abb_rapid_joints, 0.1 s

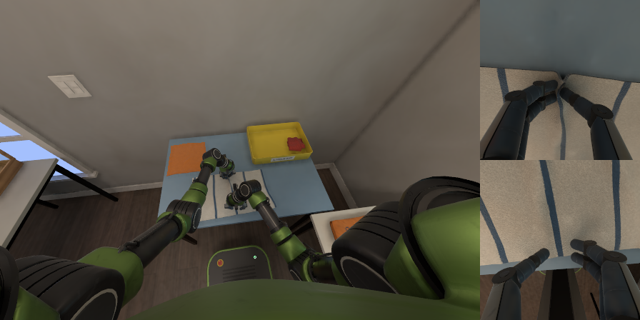R joints -23 -9 102 36 -79 110, 377 -28 827, 0 -2 -100, 1 -100 2, 32, tips 0 -25 145, 12 24 147, -12 24 146. L joints -17 27 52 40 -71 96, 591 0 800, 0 1 -100, 0 -100 -1, 2, tips 0 8 145, 12 -11 146, -12 -11 147. Torso joints 704. Base. Head -8 56. Camera 103 -10 1698, 55 -8 -83, -14 -99 0
T_ROB_R: MoveAbsJ [-23.3,-9.1,102.5,36.0,-78.6,110.1], vmax, fine, tool0;
T_ROB_R: g_MoveTo 31.7;
T_ROB_R: Set_thumb [0.0,-24.8,145.0];
T_ROB_R: Set_index [11.5,24.0,146.5];
T_ROB_R: Set_middle [-11.5,23.9,146.4];
T_ROB_L: MoveAbsJ [-16.7,26.9,51.8,39.9,-70.5,95.6], vmax, fine, tool0;
T_ROB_L: g_MoveTo 1.9;
T_ROB_L: Set_thumb [0.0,8.1,145.1];
T_ROB_L: Set_index [11.5,-11.2,146.0];
T_ROB_L: Set_middle [-11.5,-10.7,146.7];
Set_torso [704.2];
Set_base [0.0,0.0,0.0];
Set_head [-7.9,56.0];

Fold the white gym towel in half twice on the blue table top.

T_ROB_R: MoveAbsJ [-23.7,-8.9,102.2,36.4,-78.2,110.3], vmax, fine, tool0;
T_ROB_R: g_MoveTo 32.6;
T_ROB_R: Set_thumb [0.0,-24.9,145.0];
T_ROB_R: Set_index [11.5,24.4,146.6];
T_ROB_R: Set_middle [-11.5,24.2,146.5];
T_ROB_L: MoveAbsJ [-16.7,26.9,51.4,40.1,-70.3,95.4], vmax, fine, tool0;
T_ROB_L: g_MoveTo 0.0;
T_ROB_L: Set_thumb [0.0,-5.0,138.8];
T_ROB_L: Set_index [11.5,-1.4,142.0];
T_ROB_L: Set_middle [-11.5,0.9,142.4];
Set_base [0.1,0.0,0.0];
